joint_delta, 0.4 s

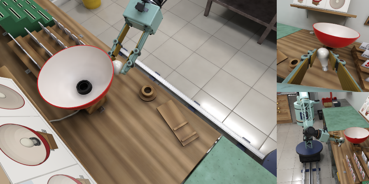R joints -6 75 62 68 75 43, 955 392 107, -18 88 -44, 98 21 2, 54. Torso joints 224. Camera 558 629 670, 39 -31 -86, -70 -71 -7

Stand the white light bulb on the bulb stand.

R534540607635679469496
